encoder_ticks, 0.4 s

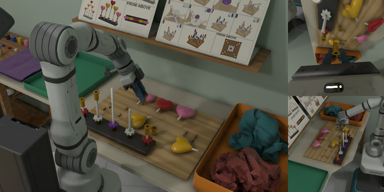R joints -4 -9 130 -35 60 101, 393 -90 1009, 9 -49 -87, 98 19 0, 26. Torso joints 391. Base. Camera -497 -480 1685, 75 33 -57, 41 -91 2
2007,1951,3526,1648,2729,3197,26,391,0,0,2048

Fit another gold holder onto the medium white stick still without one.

1910,1894,3564,1671,2806,3294,1,391,0,0,2048
